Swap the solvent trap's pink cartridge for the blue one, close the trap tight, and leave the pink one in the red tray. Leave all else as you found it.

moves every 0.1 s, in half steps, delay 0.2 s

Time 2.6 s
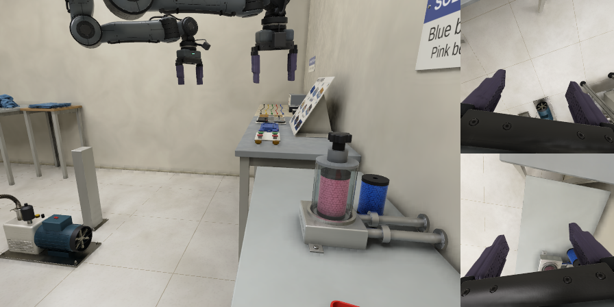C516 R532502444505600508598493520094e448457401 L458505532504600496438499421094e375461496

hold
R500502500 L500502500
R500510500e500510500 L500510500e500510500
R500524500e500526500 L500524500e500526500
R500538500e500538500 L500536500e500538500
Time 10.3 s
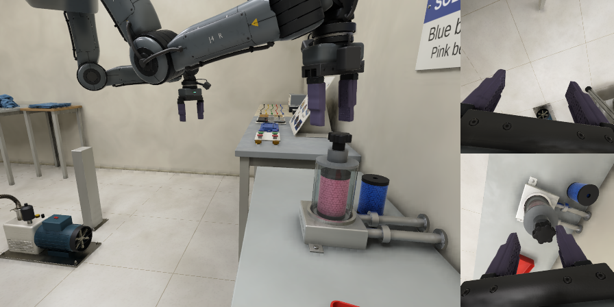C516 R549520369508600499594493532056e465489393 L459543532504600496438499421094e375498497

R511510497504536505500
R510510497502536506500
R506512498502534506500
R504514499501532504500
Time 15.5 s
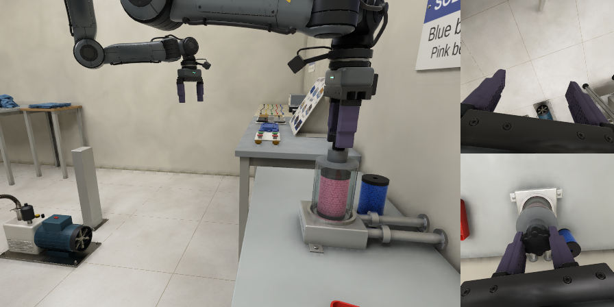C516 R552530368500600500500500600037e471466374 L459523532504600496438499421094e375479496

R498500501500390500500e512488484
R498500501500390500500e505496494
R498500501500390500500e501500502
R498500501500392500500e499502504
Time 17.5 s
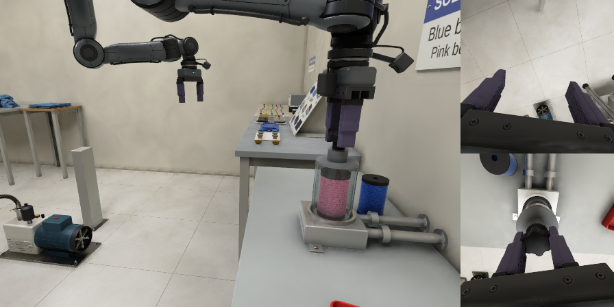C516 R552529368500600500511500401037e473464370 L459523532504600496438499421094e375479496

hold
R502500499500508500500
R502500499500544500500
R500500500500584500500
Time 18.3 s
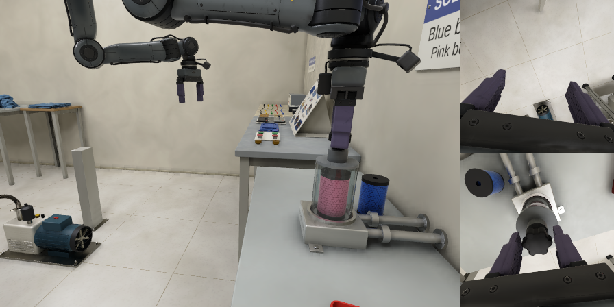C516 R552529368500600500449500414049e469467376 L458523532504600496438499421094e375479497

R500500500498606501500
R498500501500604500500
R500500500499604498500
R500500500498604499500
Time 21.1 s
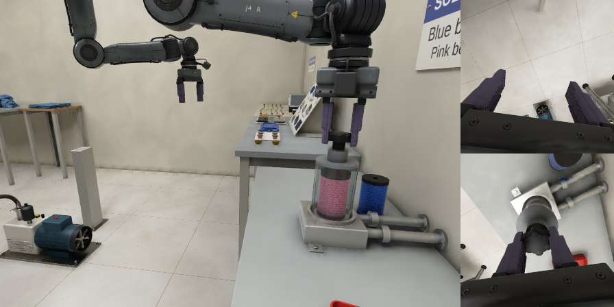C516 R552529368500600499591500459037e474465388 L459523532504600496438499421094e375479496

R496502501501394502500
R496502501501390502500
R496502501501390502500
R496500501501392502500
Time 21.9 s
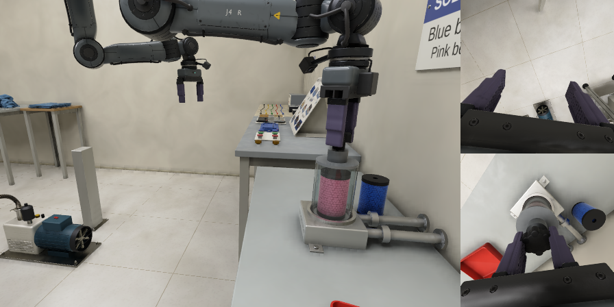C516 R553529368501600500553500585037e464470383 L459523532504600496438499421094e375479496

R494500502499390502500
R494500500499390502500
R494500500499392502500
R494500500499390502500
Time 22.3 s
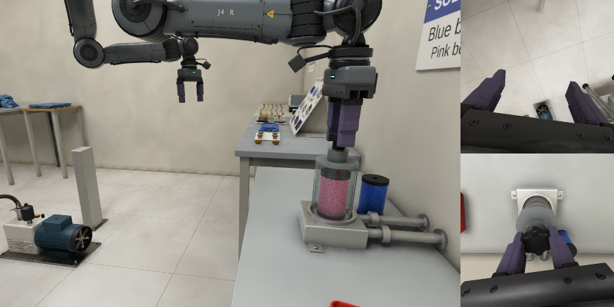C516 R553529368500600500476500597037e463471382 L459523532504600496438499421094e375479496

R496500499499390502500
R496500499498392501500
R496500499498390501500
R496500499498390501500
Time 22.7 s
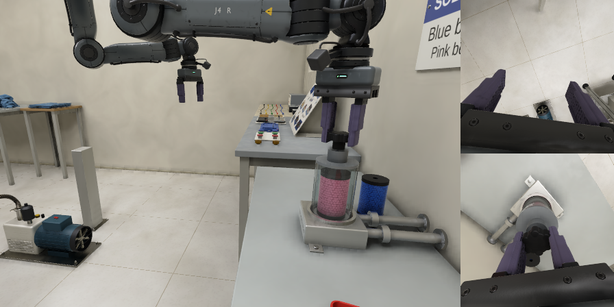C516 R552529368500600500413500550037e463471381 L459523532504600496438499421094e375479496

R496500499498390501500
R496500499500392500500
R496500499500390500500
R498500499500390500500e514492485
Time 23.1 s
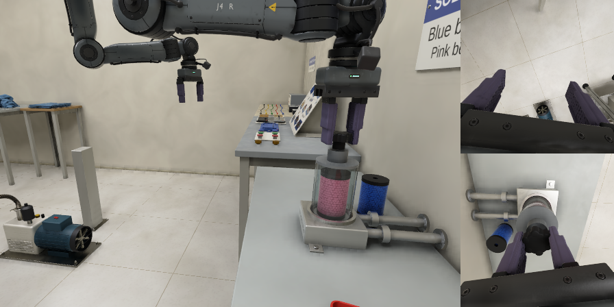C516 R552529368500600500404500472037e466469379 L459523532504600496438499421094e375479496

R498500499500390500500
R498500499500392500500
R498500499500392500500
R498500499500398500500
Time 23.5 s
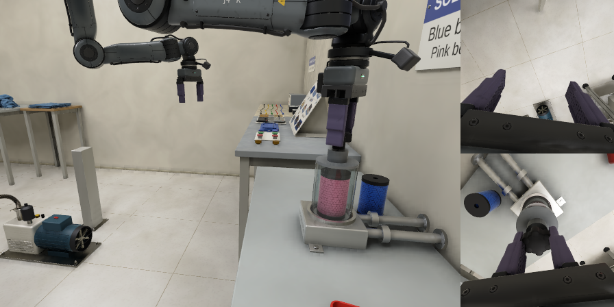C516 R552529368500600500454500411037e470466375 L459523532504600496438499421094e375479496

R498500501500436500500
hold
R498500501500496500500
hold
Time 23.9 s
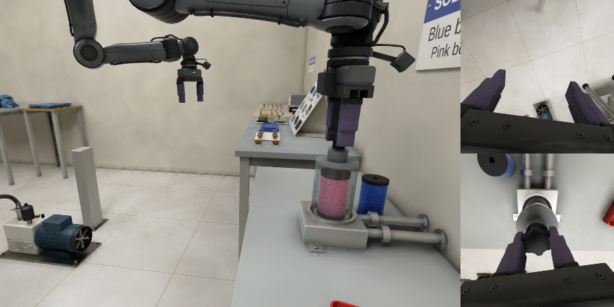C516 R552529368500600500510500400037e473464371 L459523532504600496438499421094e375479496

R498500501500498500512
hold
R498500501500500500500
hold
hold
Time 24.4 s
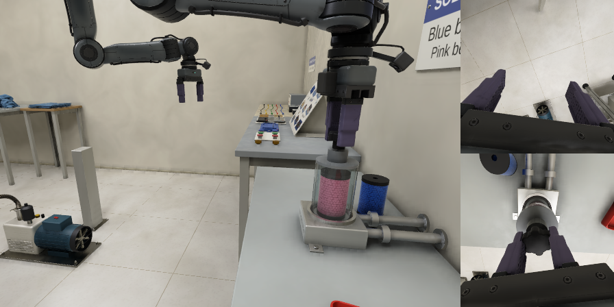C516 R552529368500600500511500401046e473464371 L458523532504600496438499421094e375479496

hold
R500500500500508500500
R500500500500546500500
R500500500500584500500e477520528
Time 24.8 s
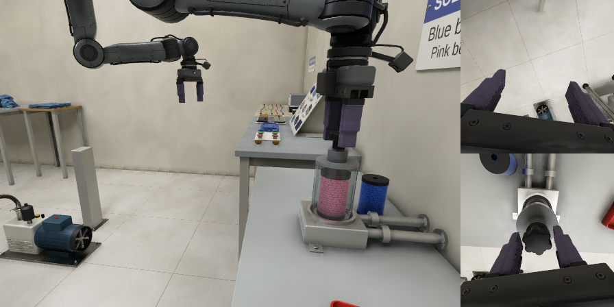C516 R552529368500600500508500400049e473464371 L458523532504600496438499421094e375479496

R498502501500602500500
R498502501500606500500
R499500498498606501500
R500498500498604501500
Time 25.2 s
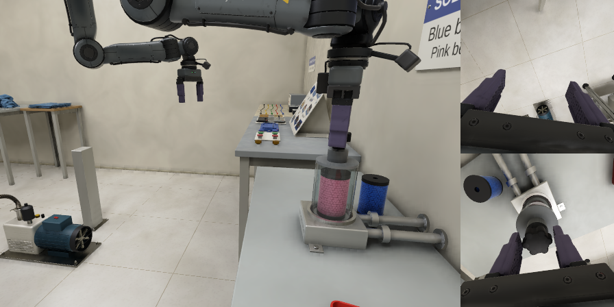C516 R552529368500600501441500419049e468468377 L458523532504600496438499421094e375479496

R501500502498604499500
R500500500498604499500
R499500498500604500500
R500500500500604500500
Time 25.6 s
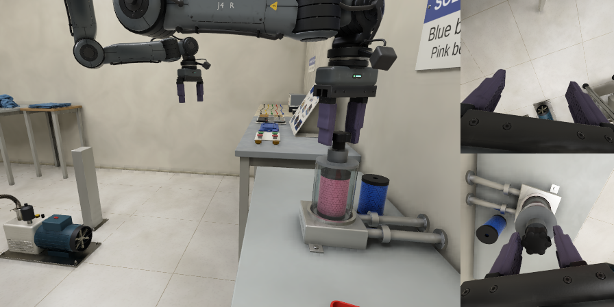C516 R552529368500600500401500487049e465470379 L458523532504600496438499421094e375479496

R500500500500606500500
R500500500498606501500
R500500500498604501500
R500500500498604501500
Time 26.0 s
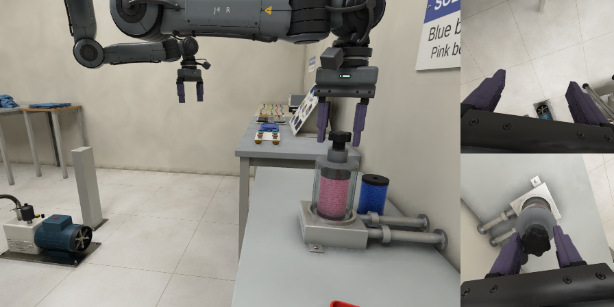C516 R552529368499600500422499562049e463471381 L458523532504600496438499421094e375479496

R500500500500604500500
R500500500499606498500
R500500500498606499500
R500500500498604501500
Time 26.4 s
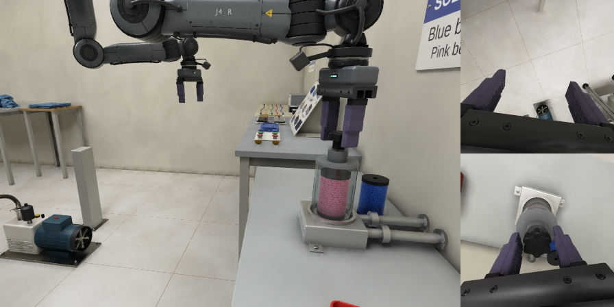C516 R552529368500600500490500600049e463471382 L458523532504600496438499421094e375479496

R502500499500604500500
R500500500500606500500
R500500500500606500500
R500500500500604500500
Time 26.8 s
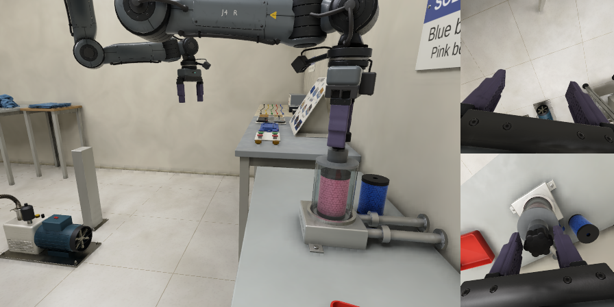C516 R552529368500600500565500576049e465470383 L458523532504600496438499421094e375479496

R500500500500604500500e528484510
R500500500498604501500
R502498499498604501500
R500500500500598500471
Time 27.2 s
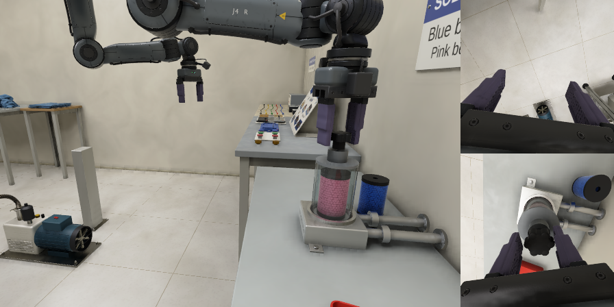C516 R552529368500600500600500506049e470467385 L458523532504600496438499421094e375479496

R500500500500562500500
hold
hold
R496500501500500500500
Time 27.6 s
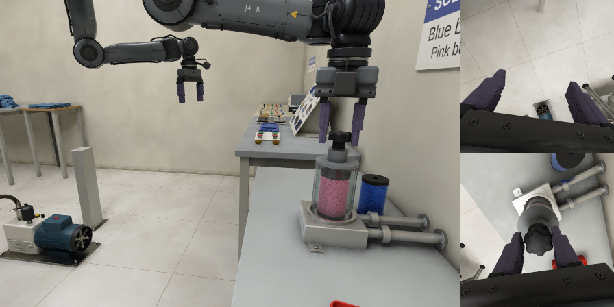C516 R552529368500600500591500459037e475465388 L459523532504600496438499421094e375479496

hold
R496500501501492502500
R496500501501454502500
R496500501501412502500
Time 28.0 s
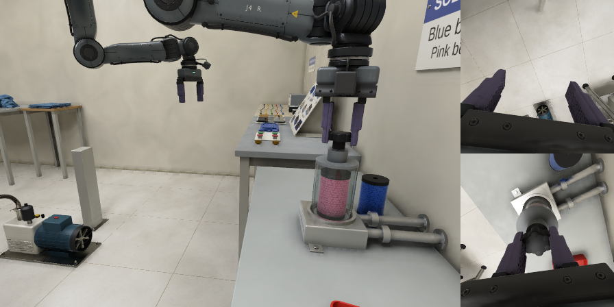C516 R552529368500600500592500460037e475465388 L459523532504600496438499421094e375479496

R496500501501394502500
R496500501501390502500
R496500501501390502500
R496500501501390502500
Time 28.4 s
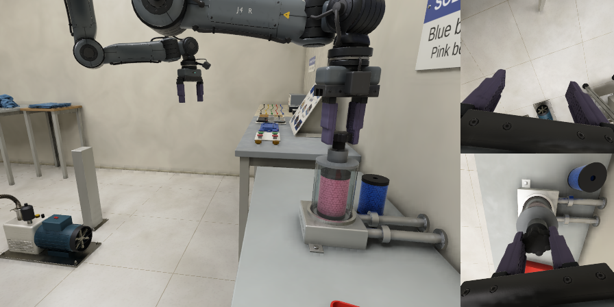C516 R552529368500600500596500530037e469468385 L458523532504600496438499421094e375479496

R496500501501390502500
R496500501501390502500
R496500501501390502500
R496500501501390502500
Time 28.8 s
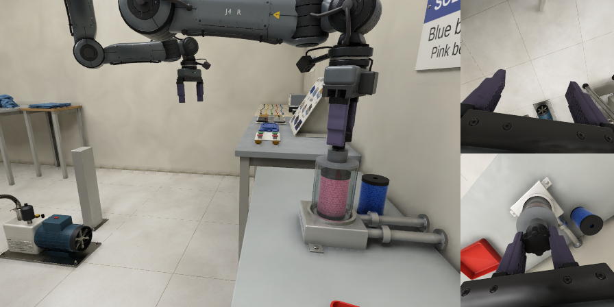C516 R552529368500600500545500589037e465470383 L458523532504600496438499421094e375479496

R496500501500390500500
R496500499500390500500
R496500499501390502500
R496500499499390502500
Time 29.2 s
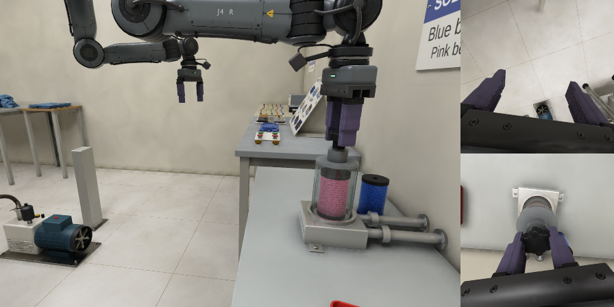C516 R552529368500600500467500594037e463471382 L459523532504600496438499421094e375479496

R496500499500390500500
R496500499500390500500
R496500499498390501500
R496500499498390501500
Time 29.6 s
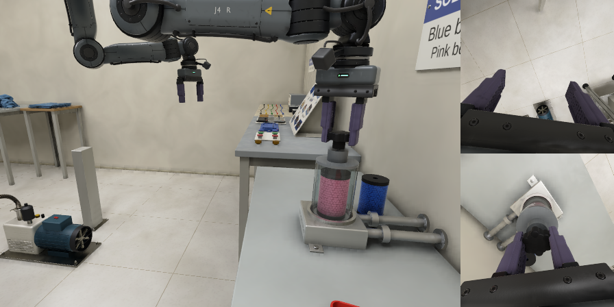C516 R552529368500600500409500541037e463471381 L459523532504600496438499421094e375479496

R496500499500390500500
R496500499500390500500
R496500499500390500500
R496500499500390500500
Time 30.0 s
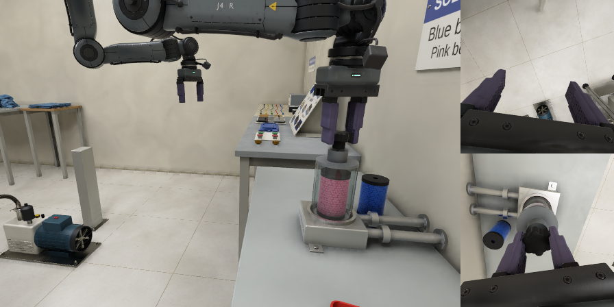C516 R552529368500600500407500463037e466469379 L459523532504600496438499421094e375479496

R496500499500388500500
R496500499500390500500e518488482
R496500501500390500500
R496500501500398500500
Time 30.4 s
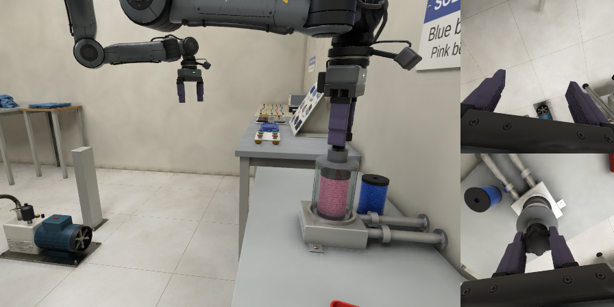C516 R552529368500600500462500407037e470466375 L459523532504600496438499421094e375479496

R496500499500434500500
R496500499500474500500
hold
hold
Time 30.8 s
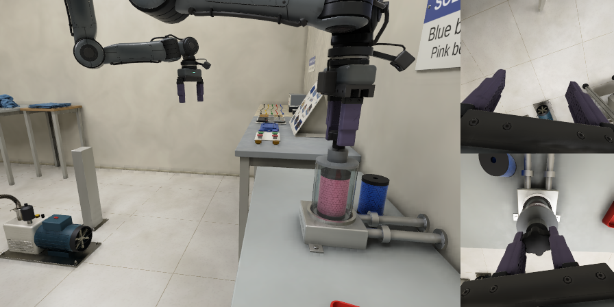C516 R552529368500600500510500400037e473464371 L459523532504600496438499421094e375479496

R496500501500498500512
R496500501500500500500
hold
hold
hold
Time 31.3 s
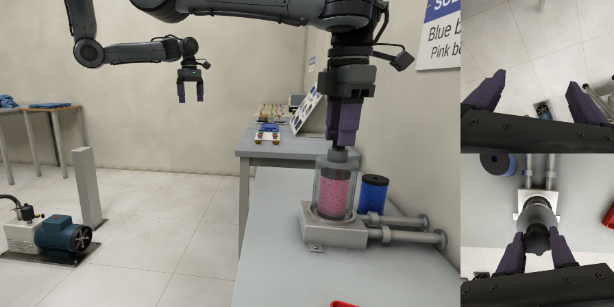C516 R552529368500600500510500400049e473464371 L458523532504600496438499421094e375479496

R501500498500506500500
R499500498500544500500
R498500501500584500500
R499502502500602500500
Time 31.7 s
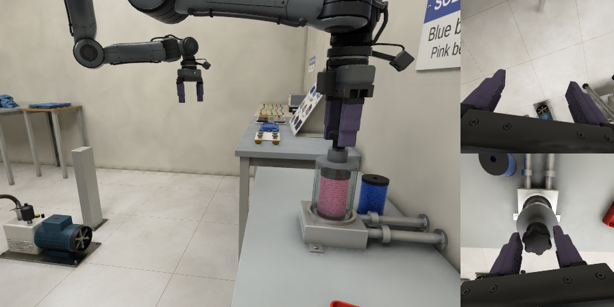C516 R552529368500600500496500400049e472465372 L459523532504600496438499421094e375479496

R500500500498604501500
R499500498498606501500
R500500500500606500500
R500500500500604500500
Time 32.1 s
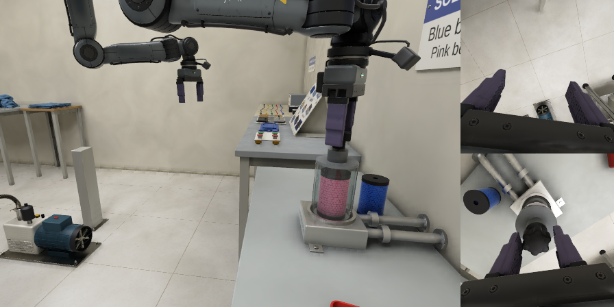C516 R552529368499600500426499433049e468468377 L458523532504600496438499421094e375479496

R500500500498604501500
R500500500498604501500
R501500502498604499500
R501500502499604498500
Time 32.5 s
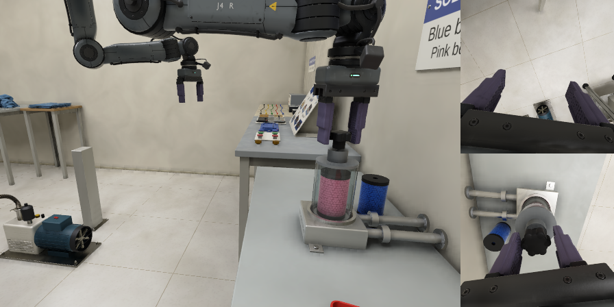C516 R552529368499600500400499507049e464470380 L458523532504600496438499421094e375479496

R500500500500606500500
R499500498500606500500
R500500500498604501500
R500500500498604501500
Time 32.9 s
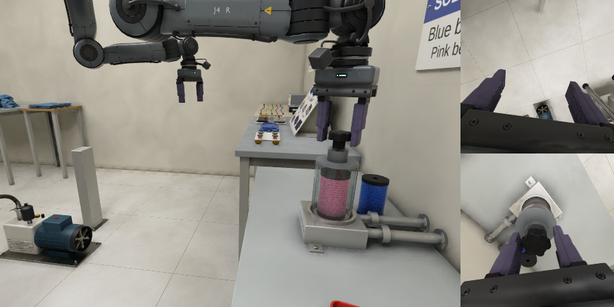C516 R552529368500600500436500577049e463471381 L458523532504600496438499421094e375479496

R502500499500604500500
R502500499500606500500
R500500500498606501500
R500500500498604501500
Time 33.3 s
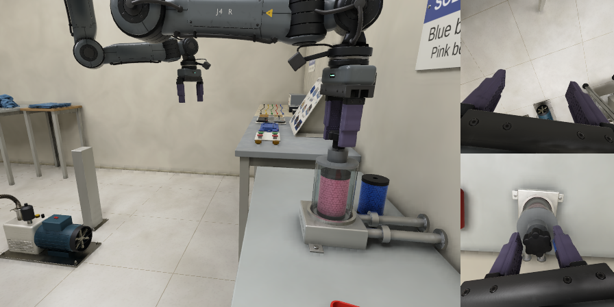C516 R552529368500600500510500599049e463471382 L458523532504600496438499421094e375479496

R500500500500604500500e519492507
R500498500500606500500
R500498500498606501500
R499500498498604501500
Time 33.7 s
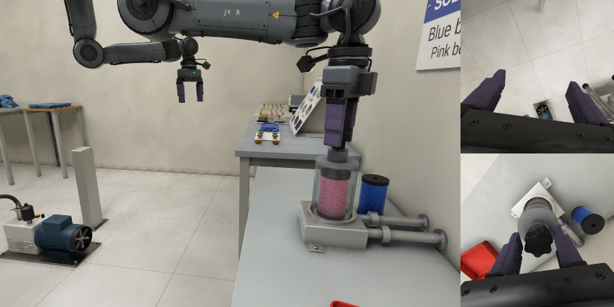C516 R552529368500600500579500562049e467469383 L458523532504600496438499421094e375479496

R500500500500604500500
R500500500500606500500
R500500500498598501471
R500500500498560501500
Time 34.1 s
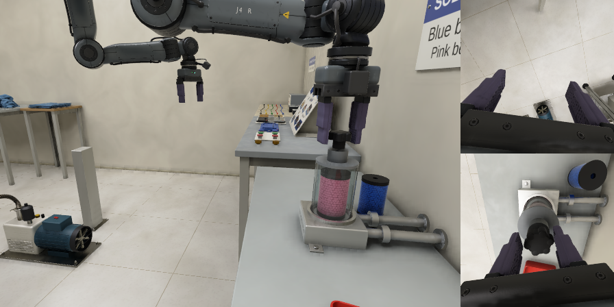C516 R552529368500600500599500486049e472467386 L458523532504600496438499421094e375479496

R500500500500522500500
hold
hold
hold
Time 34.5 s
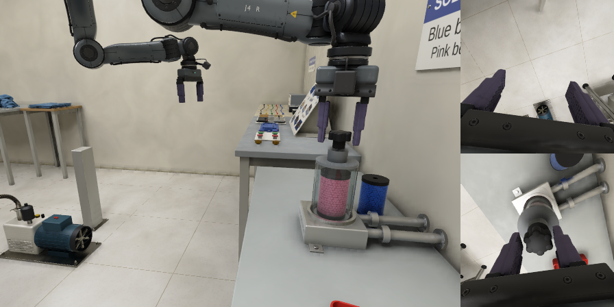C516 R552529368500600500591500459037e474465387 L459523532504600496438499421094e375479496

R497502503500490500500
R497502503500454500500
R497500503501414502500
R497500503501396502500
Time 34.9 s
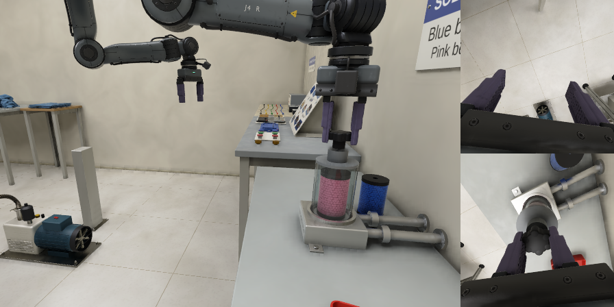C516 R552529368500600500596500472037e473466386 L459523532504600496438499421094e375479496

R497500503501392502500
R497500503501390502500
R494500502501390502500
R494500502501390502500
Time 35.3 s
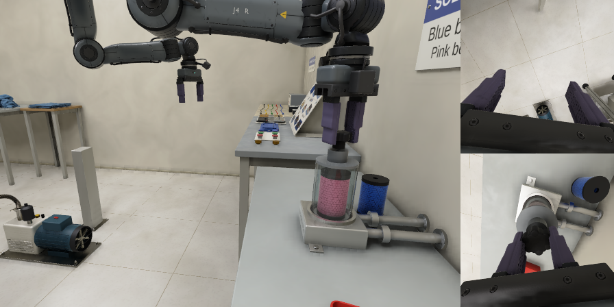C516 R552529368500600500588500548037e467469384 L459523532504600496438499421094e375479496

R494500502501392502500
R494500502501392502500
R494500502501390502500
R494500502501390502500
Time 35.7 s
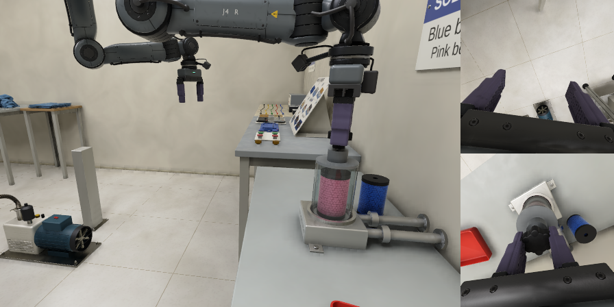C516 R553529368500600500526500597037e464471382 L459523532504600496438499421094e375479496

R494500500501392502500
R494500500499392502500
R494500500499392502500
R494500500501390502500
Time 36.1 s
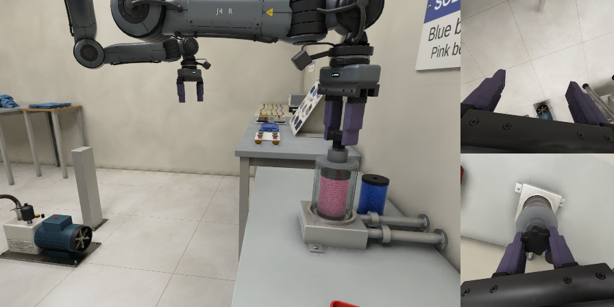C516 R553528368500600500448500586037e463471382 L459523532504600496438499421094e375479496

R494500500501390502500
R495500497498390501500
R495500497498392501500
R495500497498392501500
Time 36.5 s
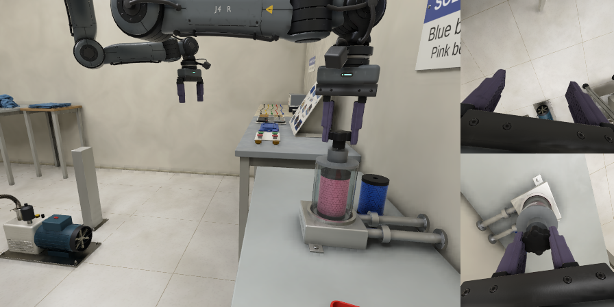C516 R552528369500600500402500522037e464471381 L459523532504600496438499421094e375479496

R495500497498390501500
R497500497500390500500
R498500499500392500500
R498500499500392500500
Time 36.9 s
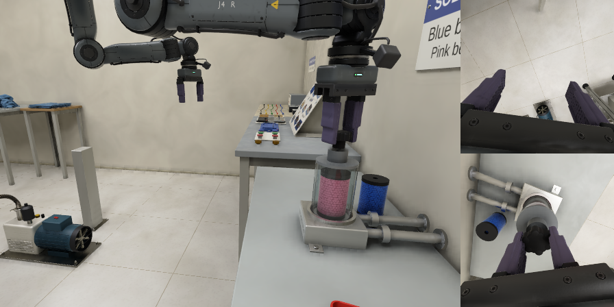C516 R552528369500600500417500444037e467469378 L459523532504600496438499421094e375479496

R498500499500390500500e518486482
R498500499500390500500
R498500499500398500500
R498500499500436500500
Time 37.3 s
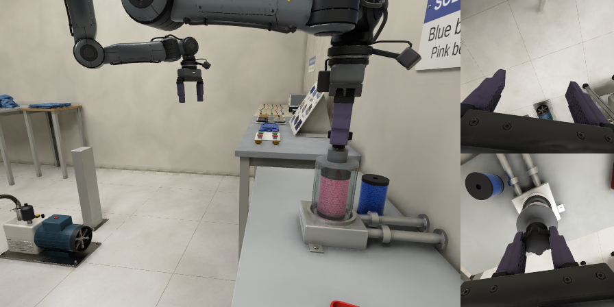C516 R552528368500600500482500402037e471466374 L459523532504600496438499421094e375479496

hold
hold
hold
R498500501500500500512
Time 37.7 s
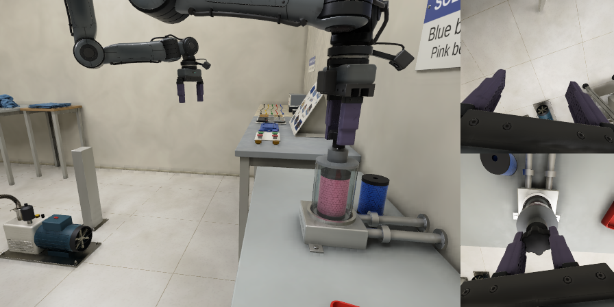C516 R552528368500600500510500401037e473464371 L459523532504600496438499421094e375479496

hold
hold
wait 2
R500500500500508500500
R500500500500544500500
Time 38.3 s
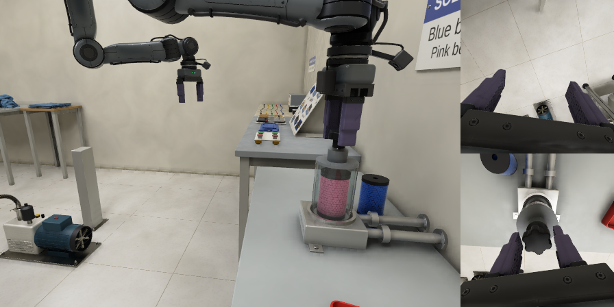C516 R552528368500600500510500401049e473464372 L458523532504600496438499421094e375479496

R500500500500584500500
R500502500500602500500
R500500500498606501500
R500500500498606501500
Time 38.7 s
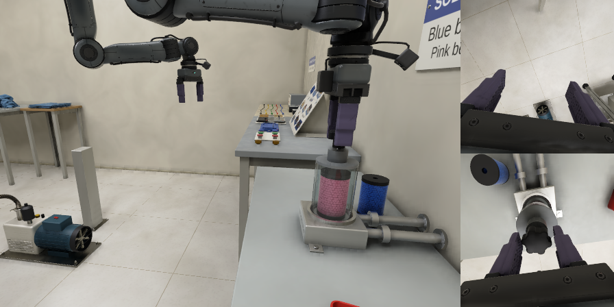C516 R552528368500600500468500405049e470466375 L458523532504600496438499421094e375479496

R501500502500604500500
R500500500499604498500
R500500500498604499500
R498500501498604501500
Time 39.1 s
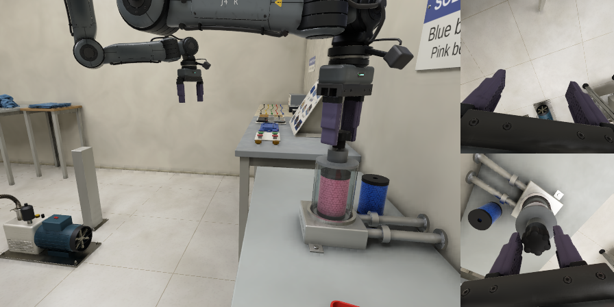C516 R552528368499600501409500458049e466469379 L458523532504600496438499421094e375479496

R500500500500604500500
R500500500500606500500
R499500498498606501500
R500500500498604501500
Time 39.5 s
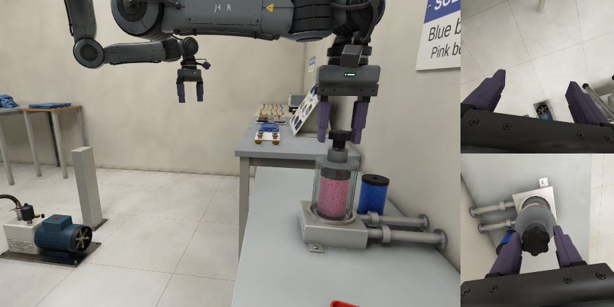C516 R552528368500600500407500536049e463471381 L458523532504600496438499421094e375479496

R500500500500604500500
R500500500500604500500
R500500500498606501500
R502500499498606501500
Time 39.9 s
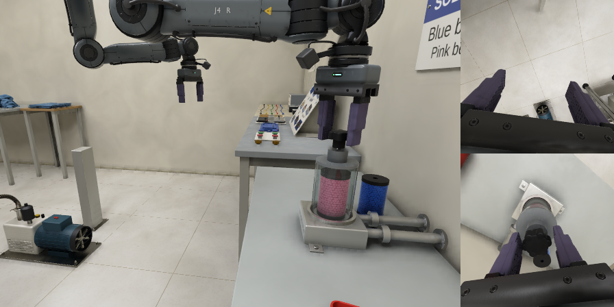C516 R552528368499600500461499592049e462471382 L458523532504600496438499421094e375479496

R502500499499604498500
R500500500499604498500
R498500501500606500500
R500500500501604502500e525488505
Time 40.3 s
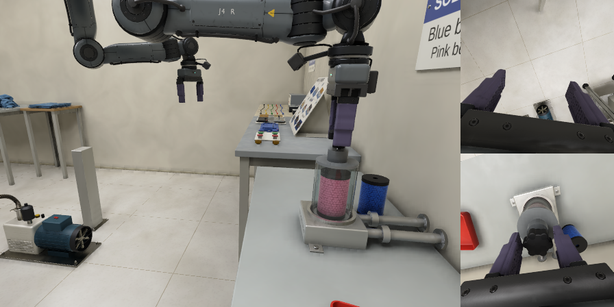C516 R552528368500600500539500592049e464471382 L458523532504600496438499421094e375479496

R502498499498604501500
R502498499498604501500
R500500500500606500500
R500500500500606500500
